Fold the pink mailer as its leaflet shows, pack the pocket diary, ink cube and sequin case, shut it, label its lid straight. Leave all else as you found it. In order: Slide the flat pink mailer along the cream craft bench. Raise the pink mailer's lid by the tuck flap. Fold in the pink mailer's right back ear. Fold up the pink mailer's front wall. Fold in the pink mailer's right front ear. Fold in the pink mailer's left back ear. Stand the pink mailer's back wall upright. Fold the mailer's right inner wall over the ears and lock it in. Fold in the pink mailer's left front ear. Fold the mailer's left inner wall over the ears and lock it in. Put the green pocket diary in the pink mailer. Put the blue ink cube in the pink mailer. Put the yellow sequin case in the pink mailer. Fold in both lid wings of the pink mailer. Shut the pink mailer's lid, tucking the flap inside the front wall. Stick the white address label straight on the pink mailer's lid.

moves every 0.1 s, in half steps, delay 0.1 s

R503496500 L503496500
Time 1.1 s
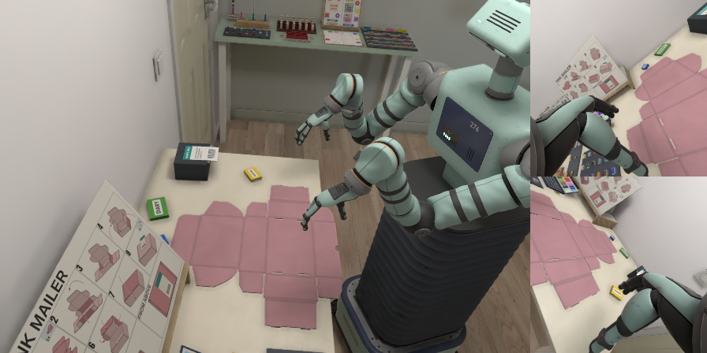C540 R552687520500600500404500471081t513490603i518589604m503590605e604701558 L547671414500600500596500529080t513510603i518411604m503410605e612683433

R503490500e492474540 L503490500e502496486
R504474498e481424601 L504476498e505484463
R504458498499500502500e478378623 L506458499500500503500e508468447
R504446501499500502500e477356611 L506446499e509454442
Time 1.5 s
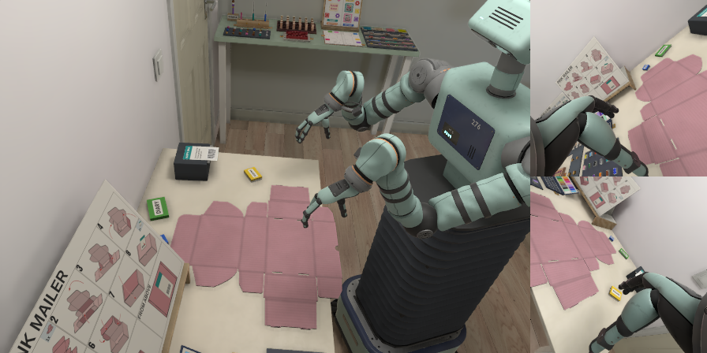C540 R552683519500600501404500471081t513490603i518589604m503590605e601693569 L547667414500600500596500529080t513510603i518411604m503410605e613682430

R504444501e481356585 L504446498e506448445
R503450497e488376558 L503454497e508450447
R501456496e495392540 L503460497e511450444
R500460497e497394534 L503462497501500498500e513446438
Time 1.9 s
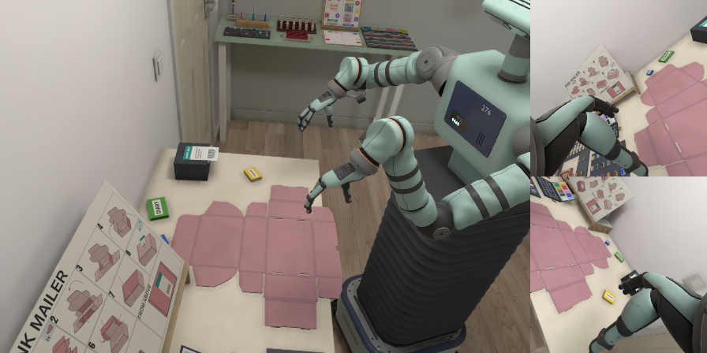C540 R552672519500600500404500471081t513490603i518589604m503590605e597663588 L547656415499600499596501529080t513510603i518411604m503410605e614671418

R501464498e498396530 L501466498e516442428
R503476500e501408524 L501478498e519448430
Re500440516 L503494497e513474459
hold
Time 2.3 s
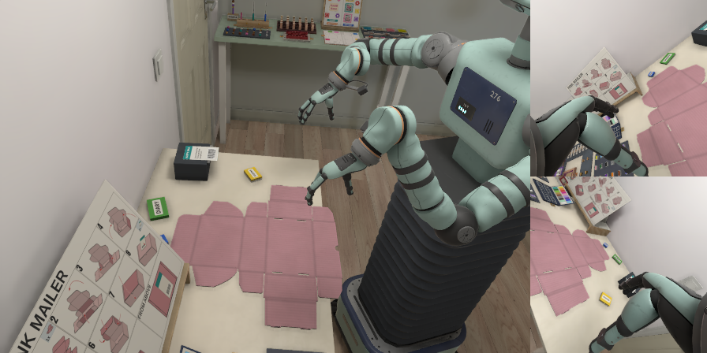C540 R552666520500600500404500471081t513490603i518589604m503590605e597641595 L547650414500600499596500530080t513510603i518411604m503410605e618659404

hold
hold
hold
B501502498
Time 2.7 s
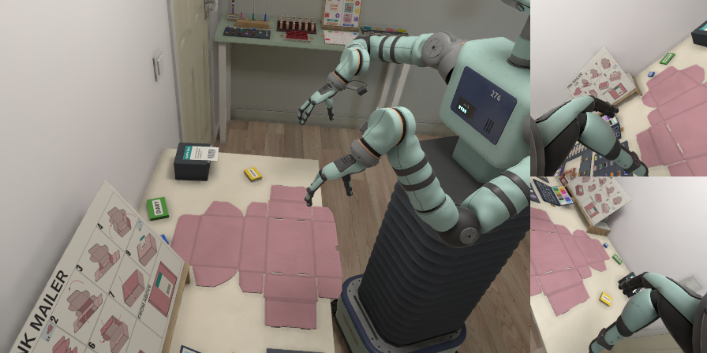C540 R551667520500600500404500471081t513490603i518589604m503590605e597638596 L546651414500600500596500529080t513510603i518411604m503410605e618659403

B506509490
R503496497501500498500 B514520477
B522531464
B528539453
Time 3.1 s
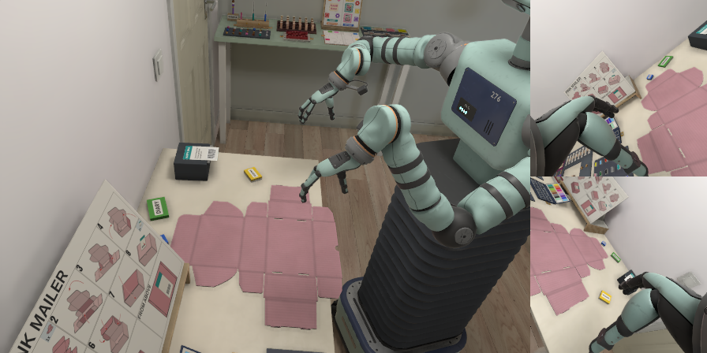C540 R552667520500600500403500476081t513490603i518589604m503590605e598638593 L542650415499600499597501525080t513510603i518411604m503410605e614659399

B533545447
B535548444
B535547445
B531542449
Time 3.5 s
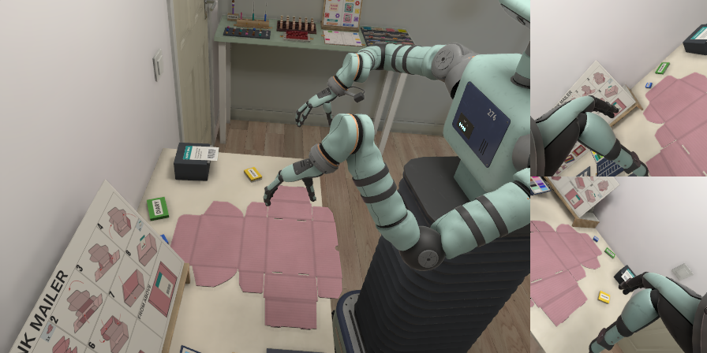C540 R549667513501600501400501492081t513490603i518589604m503590605e608638580 L522651411500600500600500509080t513510603i518411604m503410605e593659387

B526536457
B519527468
B511516482
hold
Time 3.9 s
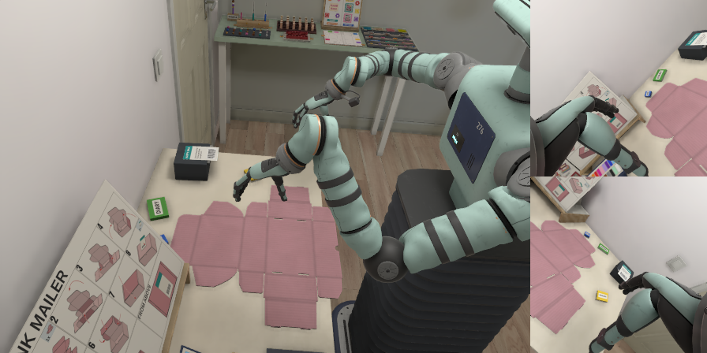C540 R547667510501600501400501504081t513490603i518589604m503590605e615637569 L508651412500600500600500497080t513510603i518411604m503410605e574659379

hold
hold
hold
hold
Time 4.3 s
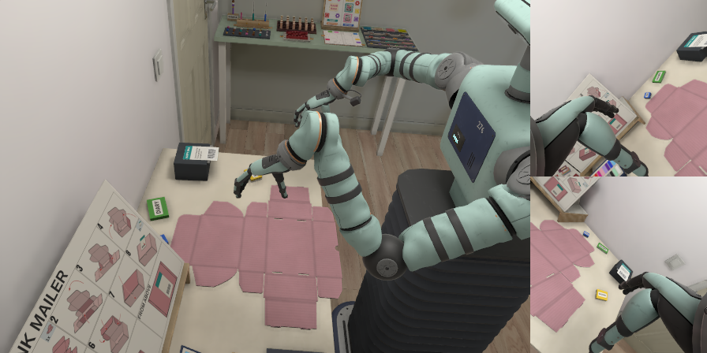C540 R548667511501600500400501504081t513490603i518589604m503590605e615637568 L509650414500600500600500496080t513510603i518411604m503410605e572659379

hold
hold
hold
hold
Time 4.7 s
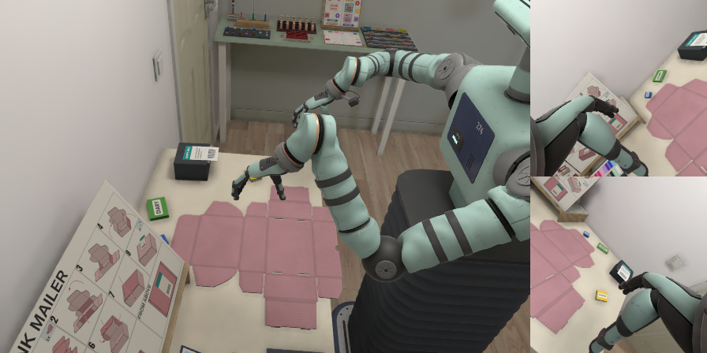C540 R547667510501600500400501504081t513490603i518589604m503590605e615638568 L508651413500600500600500496080t513510603i518411604m503410605e572659379

hold
R500498497
R488508495499500502500
R467528493496500502500e490546478
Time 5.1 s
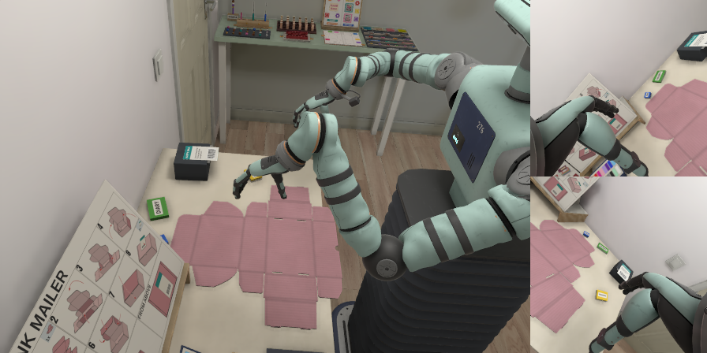C540 R547667511501600500400501504081t513490603i518589604m503590605e615638568 L508651413500600500600500496080t513510603i518411604m503410605e572659379

R446556489493502502500e485580459
R435586485e483600439
R438610477498502499500e487610422
R453626466501500496500e495608410
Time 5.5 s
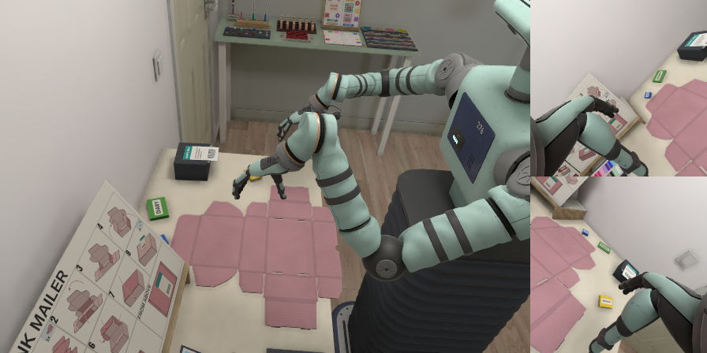C540 R535683508501600496400501505081t513490603i518589604m503590605e612653560 L508651413500600500600500496080t513510603i518411604m503410605e572659379

R472624458505498494500e500594406
R489604457506498492500e504570417
R499570467504498495500e505544441
R503534481503498500500e503522471
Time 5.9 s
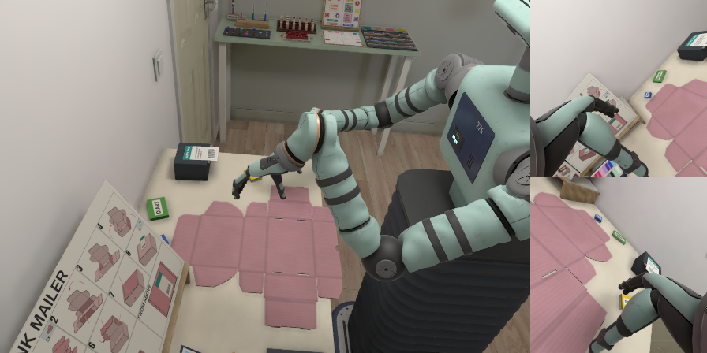C540 R529707500507600499400507504081t513490603i518589604m503590605e611672541 L508651413500600500600500496080t513510603i518411604m503410605e572659379

Re501506490
hold
R502496501500500500500
hold
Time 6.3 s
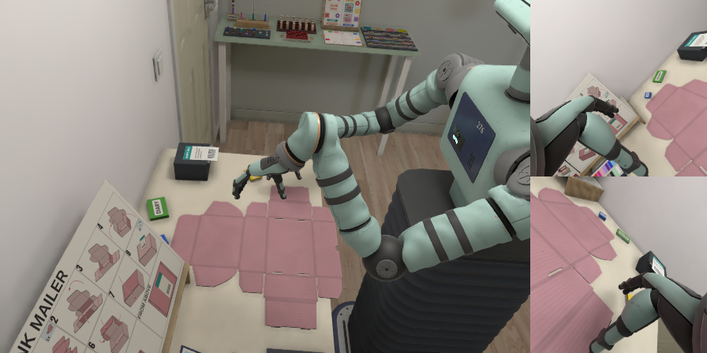C540 R529710499507600500400507503081t513490603i518589604m503590605e612675538 L508651413500600500600500496080t513510603i518411604m503410605e572659379

L503504497
L505532488503500497500e515520492
L511576475505500494500e537546484
L519618461506500490500e563568474
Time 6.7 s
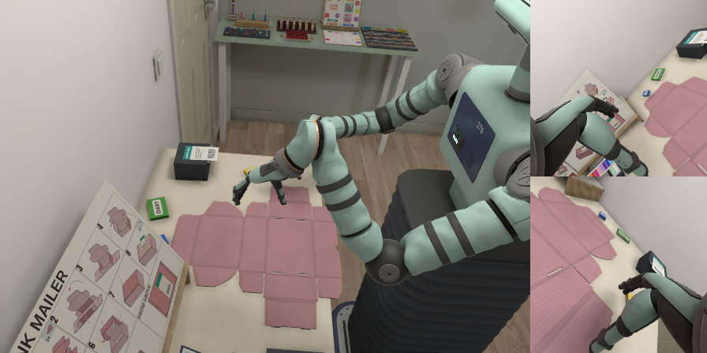C540 R529710499507600500400507503081t513490603i518589604m503590605e612675538 L509660411502600502600498496080t513510603i518411604m503410605e577664377

L531648448506500490500e587578468
L543662437502498494500e608580465
L555656431e615572468
L560636435494500501500e610556475
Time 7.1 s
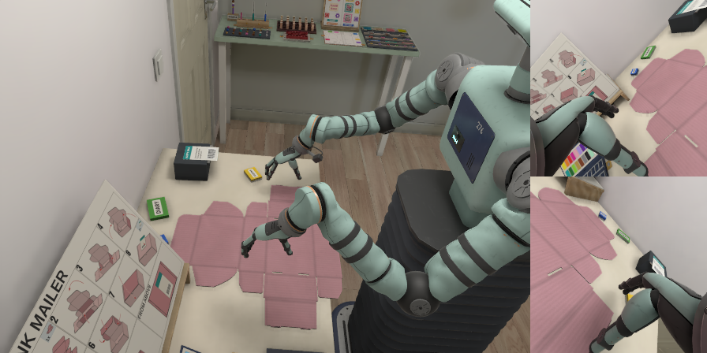C540 R529710499507600500400507503081t513490603i518589604m503590605e612675538 L516690400508600504600493497080t513510603i518411604m503410605e592677371

L553602446492500501500e591536482
L538564464e559520489
L518528484e527508496
hold
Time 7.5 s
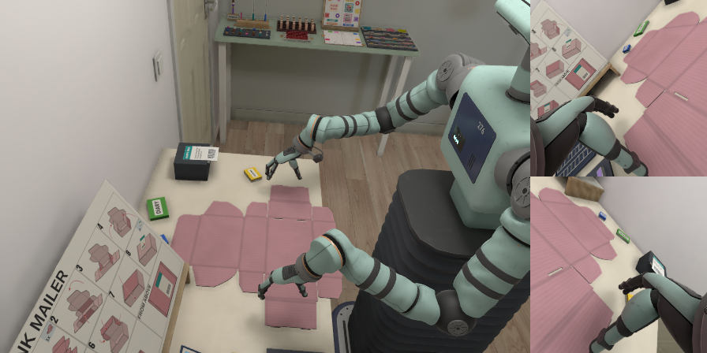C540 R529710499507600500400507503081t513490603i518589604m503590605e612675538 L526710389507600500600493497080t513510603i518411604m503410605e612686367

hold
hold
hold
hold
hold
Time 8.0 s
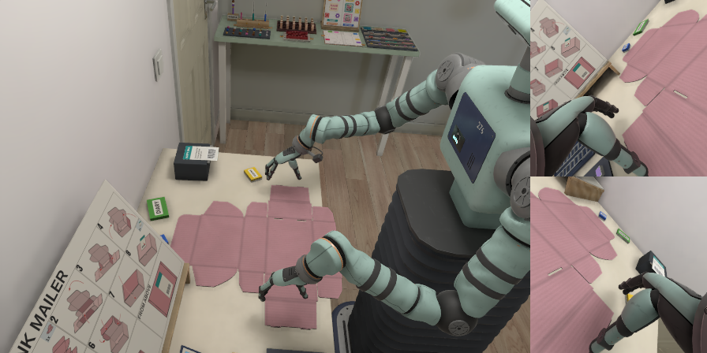C540 R529710499507600500400507503081t513490603i518589604m503590605e612675538 L526710389507600500600493497080t513510603i518411604m503410605e613686367

L503494500
hold
hold
R501500498 L501500498
R501520498 L501518498499502502500
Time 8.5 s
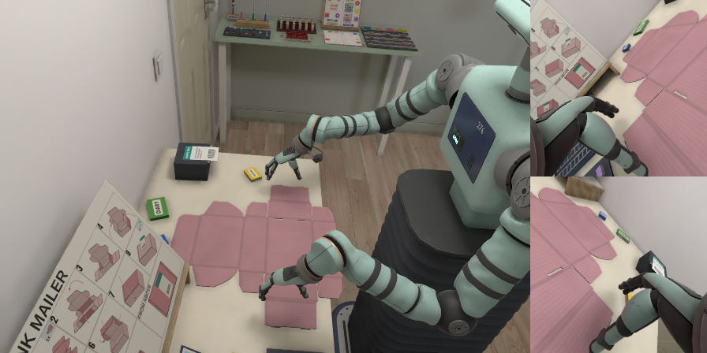C540 R529710499507600500400507503081t513490603i518589604m503590605e612675538 L526710389507600500600493497080t513510603i518411604m503410605e613686367

R503542500 L503540500
R503550500 L503550500500500500500
R503548500 L501548498
R503536500 L501536498
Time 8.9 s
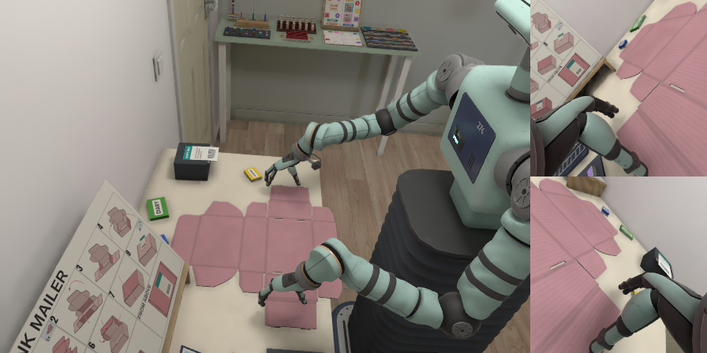C540 R529718499507600500400507503081t513490603i518589604m503590605e613676537 L526717389507600500600493497080t513510603i518411604m503410605e615687366

R503522500 L503524500
R501510498 L503518500
L501514498
L501508498
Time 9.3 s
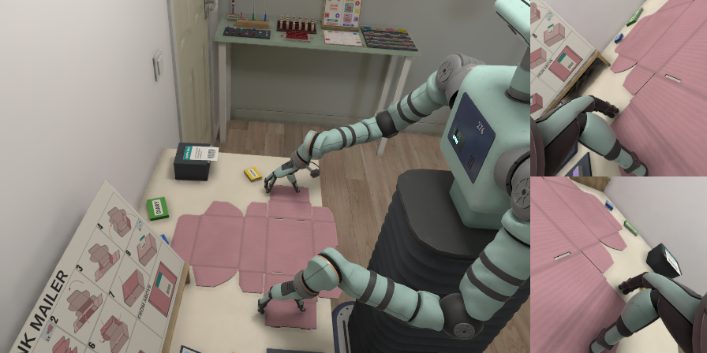C540 R529724499507600500400507503081t513490603i518589604m503590605e614677535 L526724389507600500600493497080t513510603i518411604m503410605e616687365

hold
hold
hold
hold
hold
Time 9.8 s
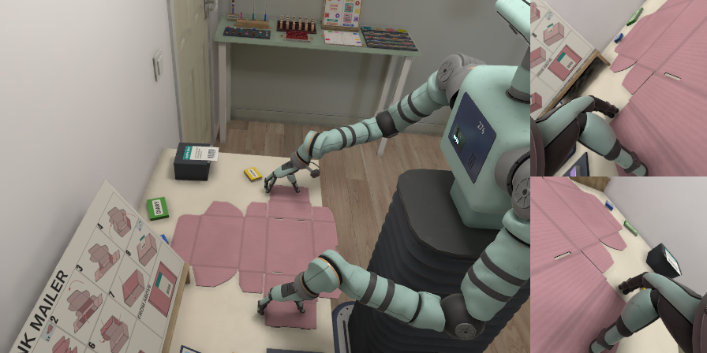C540 R529724499507600500400507503081t513490603i518589604m503590605e614677535 L526725389506600500600494497080t513510603i518411604m503411605e616687365

R501494498
Lm500499501
hold
hold
R503502500 L503500500m500498500
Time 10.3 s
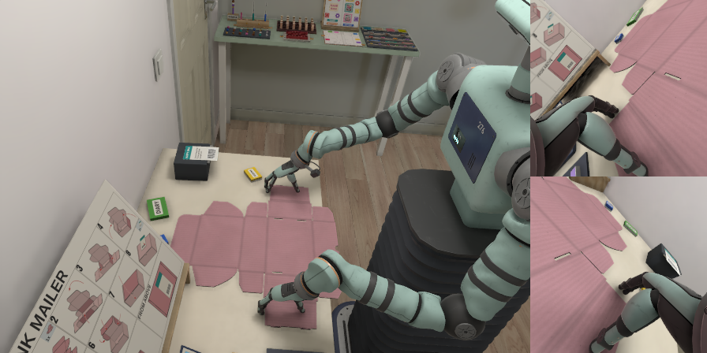C540 R529724499507600500400507503081t513490603i518589604m503590605e614677535 L526725389506600500600494497080t513510603i518411604m503411605e616687365

R507508501 L507498501
R517506501 L517498504
R529500506 L528498507
R541496511500502500500 L536498510
